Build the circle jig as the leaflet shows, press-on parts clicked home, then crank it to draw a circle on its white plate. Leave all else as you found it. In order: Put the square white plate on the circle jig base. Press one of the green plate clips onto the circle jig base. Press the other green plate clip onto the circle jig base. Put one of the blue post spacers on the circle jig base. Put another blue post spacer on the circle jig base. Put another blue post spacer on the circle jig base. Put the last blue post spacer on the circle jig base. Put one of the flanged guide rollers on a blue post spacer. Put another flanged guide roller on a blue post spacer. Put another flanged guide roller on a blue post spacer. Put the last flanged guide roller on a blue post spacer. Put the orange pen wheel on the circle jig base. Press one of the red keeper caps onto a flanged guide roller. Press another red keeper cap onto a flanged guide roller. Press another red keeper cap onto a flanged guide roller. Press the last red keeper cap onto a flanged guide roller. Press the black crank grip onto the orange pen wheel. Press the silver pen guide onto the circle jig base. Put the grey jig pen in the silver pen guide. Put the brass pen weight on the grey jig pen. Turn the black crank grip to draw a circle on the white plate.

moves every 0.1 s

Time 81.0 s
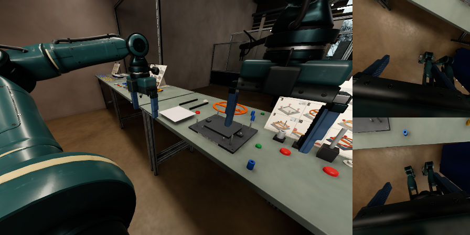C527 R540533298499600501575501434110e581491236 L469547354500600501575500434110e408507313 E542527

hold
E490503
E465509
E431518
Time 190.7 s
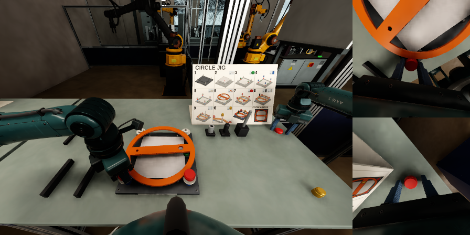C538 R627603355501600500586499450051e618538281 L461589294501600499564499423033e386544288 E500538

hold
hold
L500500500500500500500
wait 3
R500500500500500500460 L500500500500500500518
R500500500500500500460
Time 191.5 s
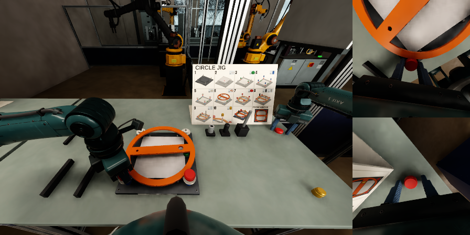C538 R627603355501600500586499450047e619538281 L461589294501600499564499423037e386544288 E500538

R500500500500500500460
R500500500500500500460
R500500500500500500466
hold
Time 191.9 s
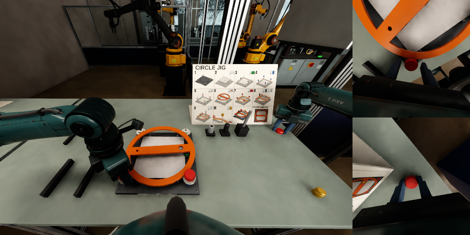C538 R627603355501600500586499450033e619538281 L461589294501600499564499423051e386544288 E500538

R500495500 L500495500
R500483500 L500484500
R499470500 L496476504
R496458500 L488477514
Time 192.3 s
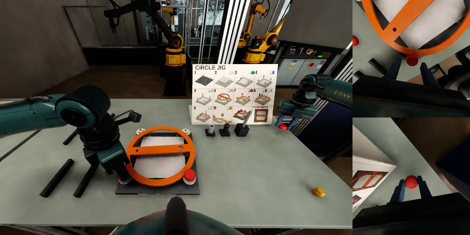C538 R627594355501600500586500450033e619535280 L459582295501600500564499423051e386541288 E500538

R491452499 L480487525
R483451499 L474502532
R475455497 L471514535
R465463496 L470519536
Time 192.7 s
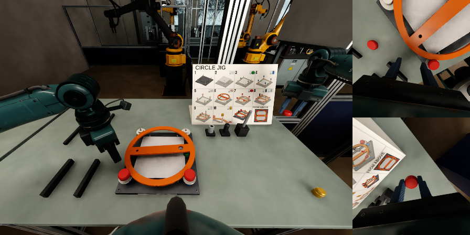C538 R618573354501600501586500449033e618528279 L448583309501600499564498423051e380542281 E500538

R457472495 L470519537500501501500
R452483495e495488503 L470519536
R449490495 L470519536
R447495494 L471518535
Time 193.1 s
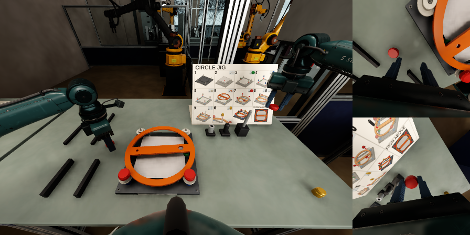C538 R596566352501600501586499450033e617523280 L434592325501600499563499423051e378545277 E500538

R447498494 L474516532
R447501494 L481512524
R447501495 L488508516
R447500494 Le501497502
